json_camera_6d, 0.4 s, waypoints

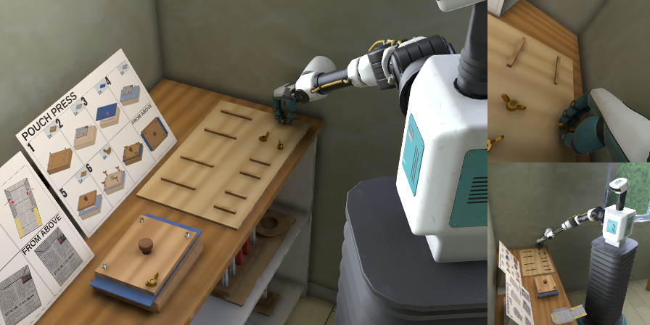R 118 -123 2035, 1 77 63, -68 -46 57, 7, tips 15 34 124, 24 55 125, 6 58 125, -10 40 58, -21 40 53. Base. Camera 2001, -1 -77 -63
{"arm": {"position": [0.118, -0.123, 2.035], "rotation": [-0.731, 0.442, -0.521, -0.683, -0.456, 0.571], "gripper": 0.007, "thumb": [0.015, 0.034, 0.124], "index": [0.024, 0.055, 0.125], "middle": [0.006, 0.058, 0.125], "ring": [-0.010, 0.040, 0.058], "little": [-0.021, 0.040, 0.053]}, "base": [0.000, 0.000, 0.000]}

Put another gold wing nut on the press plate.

{"arm": {"position": [0.114, -0.150, 2.012], "rotation": [-0.723, 0.438, -0.535, -0.691, -0.449, 0.566], "gripper": 0.000, "thumb": [0.016, 0.042, 0.122], "index": [0.023, 0.051, 0.124], "middle": [0.006, 0.054, 0.123], "ring": [-0.010, 0.041, 0.057], "little": [-0.021, 0.040, 0.052]}, "base": [0.000, 0.000, 0.000]}
